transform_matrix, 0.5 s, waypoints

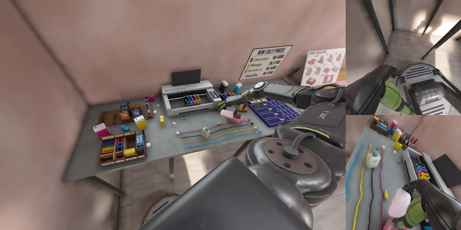R 325 -612 878, 1 1 -100, 78 62 2, 76, tips 15 2 125, 23 93 126, 6 94 125, -10 42 56, -22 42 51. L 109 186 632, -40 -54 -74, -85 -8 52, 96, tips 15 12 123, 21 -106 124, 4 -106 125, -13 -107 122, -28 -104 102. Base. Head -33 48. Camera 85 -45 1418, 57 -36 -74, -54 -84 0
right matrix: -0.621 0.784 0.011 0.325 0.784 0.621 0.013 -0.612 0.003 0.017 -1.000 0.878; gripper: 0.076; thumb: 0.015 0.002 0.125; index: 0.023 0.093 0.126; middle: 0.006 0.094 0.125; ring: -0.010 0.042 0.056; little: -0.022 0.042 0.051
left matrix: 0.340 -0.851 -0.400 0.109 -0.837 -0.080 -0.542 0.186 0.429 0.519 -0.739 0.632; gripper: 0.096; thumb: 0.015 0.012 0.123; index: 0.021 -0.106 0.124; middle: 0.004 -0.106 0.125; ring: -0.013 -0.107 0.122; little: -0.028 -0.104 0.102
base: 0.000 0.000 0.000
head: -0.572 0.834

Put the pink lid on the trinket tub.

right matrix: -0.531 0.847 0.006 0.297 0.847 0.531 0.003 -0.674 -0.001 0.006 -1.000 0.881; gripper: 0.062; thumb: 0.016 0.031 0.123; index: 0.022 0.078 0.127; middle: 0.006 0.079 0.124; ring: -0.010 0.043 0.056
left matrix: 0.341 -0.850 -0.401 0.109 -0.837 -0.080 -0.542 0.186 0.429 0.520 -0.739 0.632
